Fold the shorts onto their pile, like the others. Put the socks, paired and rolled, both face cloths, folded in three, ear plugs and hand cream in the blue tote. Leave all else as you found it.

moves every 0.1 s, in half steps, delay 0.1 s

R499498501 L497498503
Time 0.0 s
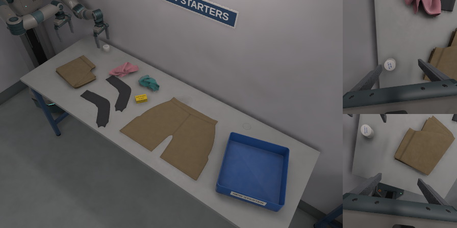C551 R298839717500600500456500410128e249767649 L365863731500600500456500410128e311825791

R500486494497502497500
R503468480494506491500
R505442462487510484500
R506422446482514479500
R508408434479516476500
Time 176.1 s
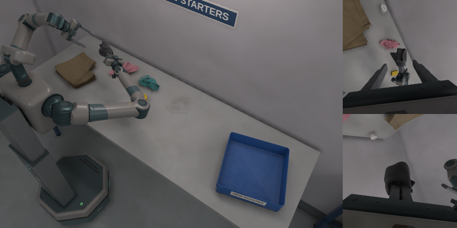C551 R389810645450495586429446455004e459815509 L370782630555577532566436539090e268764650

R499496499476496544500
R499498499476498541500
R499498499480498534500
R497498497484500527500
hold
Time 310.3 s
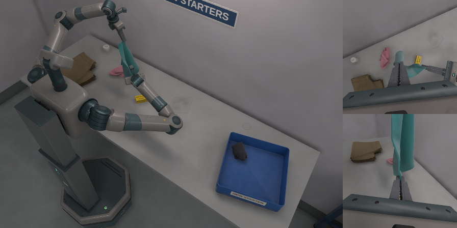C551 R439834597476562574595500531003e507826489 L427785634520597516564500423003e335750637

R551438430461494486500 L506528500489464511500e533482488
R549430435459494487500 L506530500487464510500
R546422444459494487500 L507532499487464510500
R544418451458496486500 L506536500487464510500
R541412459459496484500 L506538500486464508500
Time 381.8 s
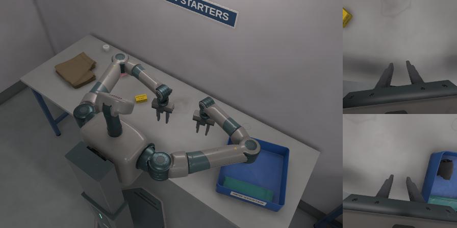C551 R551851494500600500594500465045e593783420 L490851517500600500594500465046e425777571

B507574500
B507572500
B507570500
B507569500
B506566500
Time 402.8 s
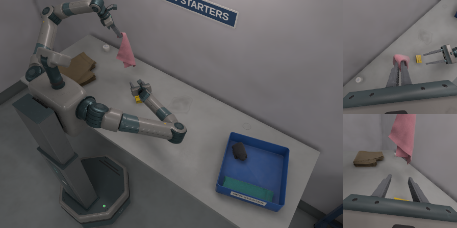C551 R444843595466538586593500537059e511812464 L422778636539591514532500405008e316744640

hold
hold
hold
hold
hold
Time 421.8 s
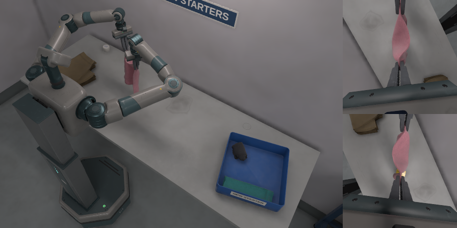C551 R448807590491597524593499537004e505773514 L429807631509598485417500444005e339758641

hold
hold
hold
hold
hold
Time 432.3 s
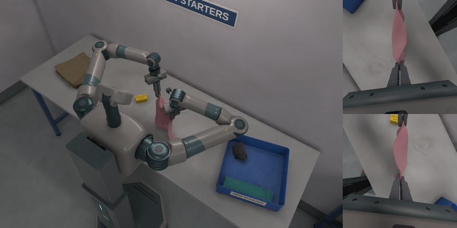C551 R507828503491597524594500534004e587783452 L485828547509598485415500447005e399768585

hold
hold
hold
hold
hold
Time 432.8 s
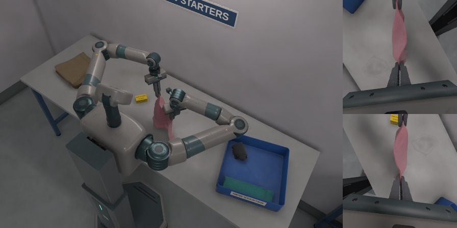C551 R507828503491597524594500534004e587783452 L485828547509598485415500447005e399768585

hold
hold
hold
hold
hold
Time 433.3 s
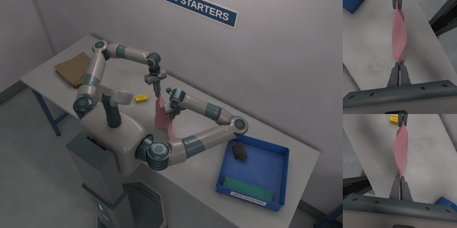C551 R507828503491597524594500534004e587783452 L485828547509598485415500447005e399768585

hold
hold
hold
hold
hold
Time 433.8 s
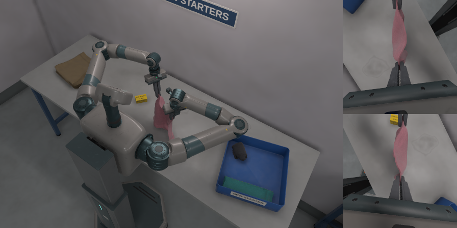C551 R507828503491597524594500534004e587783452 L485828547509598485415500447005e399768585

hold
hold
hold
hold
hold
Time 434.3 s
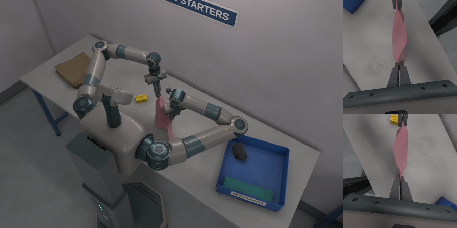C551 R507828503491597524594500534004e587783452 L485828547509598485415500447005e399768585

hold
hold
hold
hold
R503490500 L503490500
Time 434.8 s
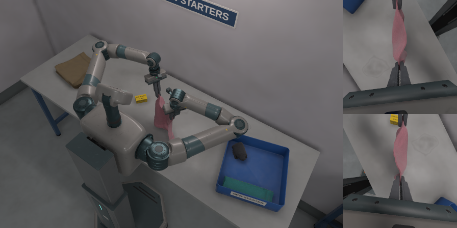C551 R507828503491597524594500534004e587783452 L485828547509598485415500447005e399768585

R508478500 L507478504
R514466500 L513466507
R517458500 L514458509
R516460502500502500500 L514460509
R513466502 L510466507
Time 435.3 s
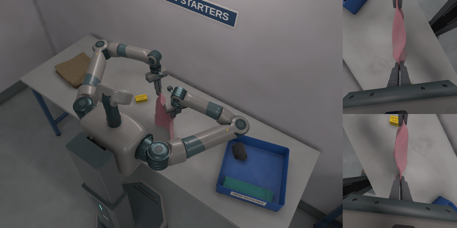C551 R509824503491597524594500534004e587780450 L487824548509598485415500447005e401766585

L507478504
R503488500 L503488500501500499500
hold
L499498499
hold
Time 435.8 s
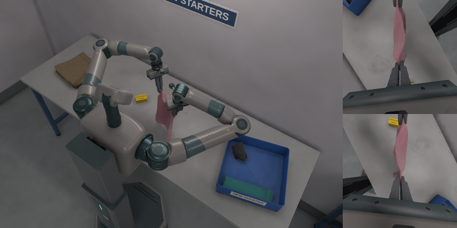C551 R510820503491597524594500533004e588778449 L489820549509598485415500447005e402764584

hold
hold
hold
hold
hold
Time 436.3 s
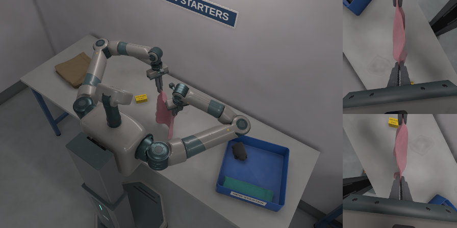C551 R510820503491597524594500533004e588778449 L489820550510598485415501447005e402764584

hold
hold
hold
hold
hold
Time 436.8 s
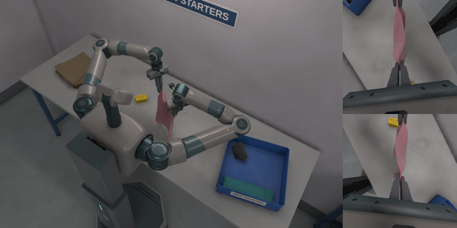C551 R510820503491597524594500533004e588778449 L489820550510598485415500447005e402764584

hold
hold
hold
hold
hold
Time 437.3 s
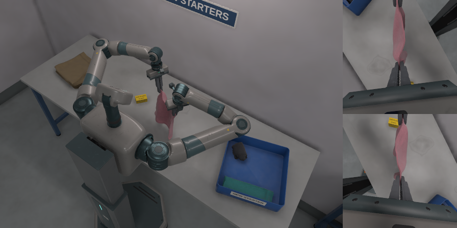C551 R510820503491597524594500533004e588778449 L489820550510598485415500447005e402764584

hold
hold
hold
hold
hold
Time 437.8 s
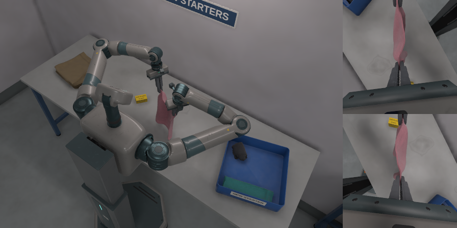C551 R510820503491597524594500533004e588778449 L489820550510598485415500447005e402764584

hold
hold
hold
hold
R511506503500504500500 L510506504
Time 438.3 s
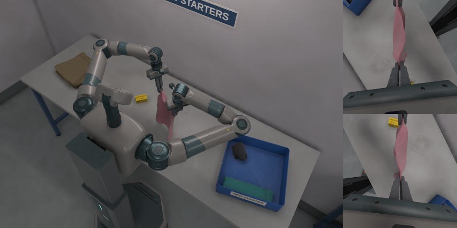C551 R510820503491597524594500533004e588778449 L489820550510598485415500447005e402764584

R525516506501508499500 L521516510500502500500
R542528514501512499500 L538528519
R554536520500514500500 L549536524
R559540523 L556540529
R559542523500506500500 L558542527e548522495
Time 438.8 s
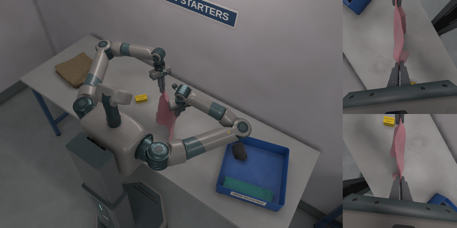C551 R516823506493597525596500528004e589781446 L494823552509598485415500448005e406767584

R558544524 L556544526
R554546526 L554546526
R554550526 L552550524
R554552526 L552552524
R552554524 L552554524
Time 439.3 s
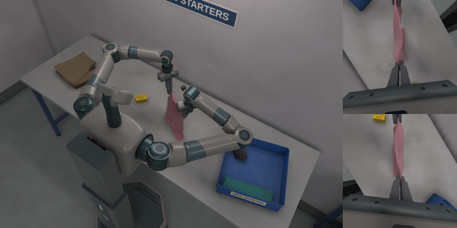C551 R528833511493597525597500526004e591789438 L505833558509598485415500448005e415772583

R551554523 L549554524
R548554523 L548554523
R547554522 L547556522
R548556523 L547556522
R548558523 L547558522e552528482
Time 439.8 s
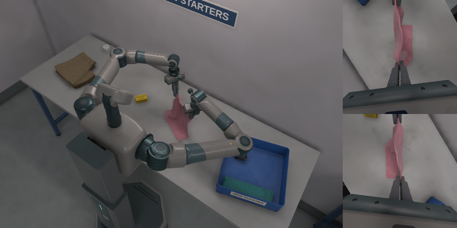C551 R538844516493597525597500526004e592796433 L516844563509598485415500448005e425779581

R547558522 L547558522e551528481
R544558522e499524487 L545558523
R544558522e497522491 L544560522
R542560520 L542560520
R542562520 L539562520
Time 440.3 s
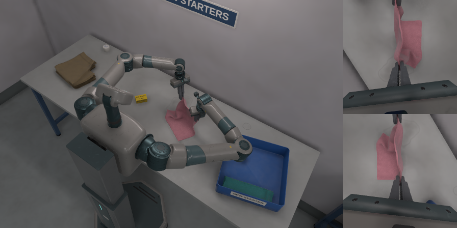C551 R548856521493597525597500526004e592801429 L526856567509598485415500448005e434784577

R539560520 L538560519
R532552516 L532552516
R524538513 L524540513
R513522507 L513524507
hold
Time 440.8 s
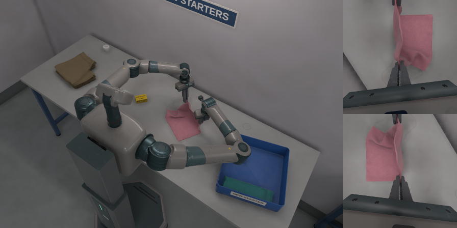C551 R556868525493597525597500526004e591806428 L534868571509598485415500448005e443792572

hold
hold
hold
R506510503501504499500 L501510501
R516524507501510499500 L508522506
R527542513500516500500 L514540509
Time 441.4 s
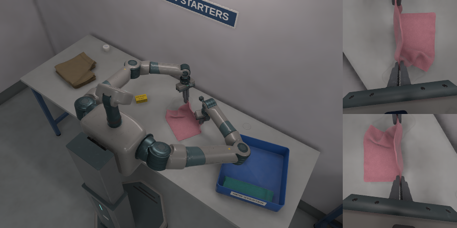C551 R557870525494597525597500525004e591807428 L535870572509598485415500448005e444793572

R535552519500520500500 L520552511
R539560520500522500500 L521558513501500501500
R541560522501522499500 L521560513
R535552516501518499500 L517550511
R527540510501514499500 L514538509
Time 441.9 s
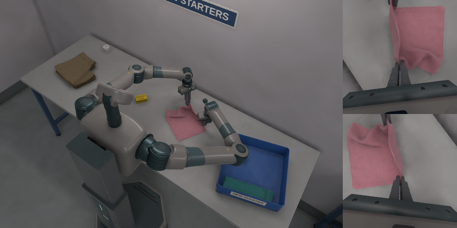C551 R564880529497597526599500513004e589811429 L539880574509598485415499448005e450799566

R516522507 L506522506
hold
L497502500
hold
hold
